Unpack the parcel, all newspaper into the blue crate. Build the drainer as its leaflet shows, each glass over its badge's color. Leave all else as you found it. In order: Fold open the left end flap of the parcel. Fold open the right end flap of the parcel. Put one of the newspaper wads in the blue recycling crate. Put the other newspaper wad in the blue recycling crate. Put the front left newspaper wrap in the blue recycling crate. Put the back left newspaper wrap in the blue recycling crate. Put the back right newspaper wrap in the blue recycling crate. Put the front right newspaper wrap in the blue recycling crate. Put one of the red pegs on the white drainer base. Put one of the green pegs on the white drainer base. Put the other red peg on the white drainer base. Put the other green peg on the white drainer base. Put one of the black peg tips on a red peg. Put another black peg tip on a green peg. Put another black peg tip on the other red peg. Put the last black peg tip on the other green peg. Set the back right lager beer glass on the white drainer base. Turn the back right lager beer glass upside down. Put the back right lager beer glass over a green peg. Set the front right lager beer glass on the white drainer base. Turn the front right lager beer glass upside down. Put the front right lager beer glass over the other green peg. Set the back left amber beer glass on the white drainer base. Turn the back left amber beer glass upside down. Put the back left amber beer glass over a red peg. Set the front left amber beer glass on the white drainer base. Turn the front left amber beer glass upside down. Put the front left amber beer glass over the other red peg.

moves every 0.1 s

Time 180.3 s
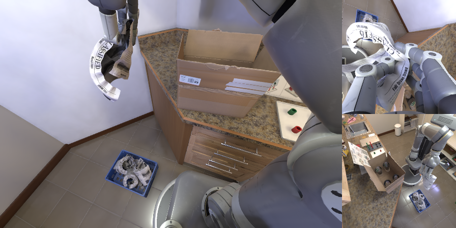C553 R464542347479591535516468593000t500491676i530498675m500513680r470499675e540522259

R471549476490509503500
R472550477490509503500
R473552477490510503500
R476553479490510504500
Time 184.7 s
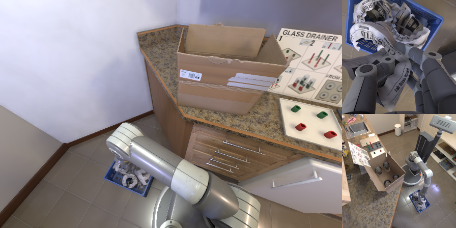C553 R425762318493600504600507501000t500492675i530498675m500514681r470499675e463602299

R500519500e500519500
R501518500e500519500
R500519500e500519500
R500518500e500519500
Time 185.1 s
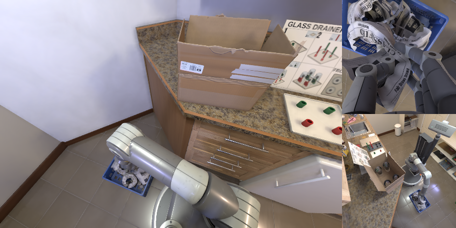C553 R425763318493600504600507501000t500492675i530498675m500514681r470499675e463602299

R500519500e500519500
R501518500e500518500
R500517500e500517500
R500514499e501515500
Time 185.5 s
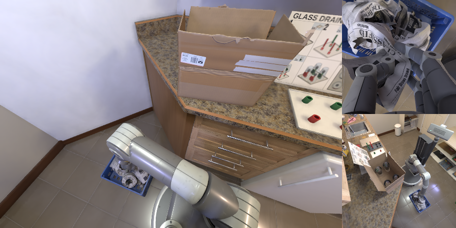C553 R425762318493600504600507501000t500492675i530498675m500514681r470499675e463602299

R500508499e501509500
hold
hold
hold
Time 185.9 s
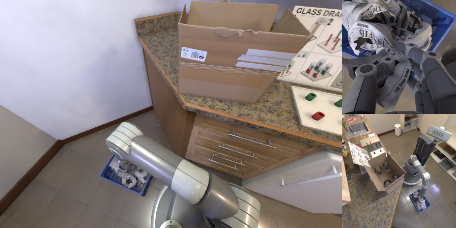C553 R424761318493600504600507501000t500492675i530498675m500514681r470499675e463600299

hold
hold
R500516501
R500532501
